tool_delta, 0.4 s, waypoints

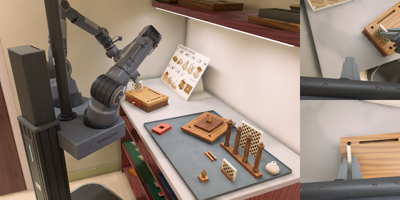R -71 608 1537, 40 85 33, 65 -1 -76, 6. L -186 520 1667, 50 86 2, -4 4 -100, 0. Base. Camera 707, 0 42 91, 100 -1 0

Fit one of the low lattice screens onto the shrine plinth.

R490502516500499500494 L500500500
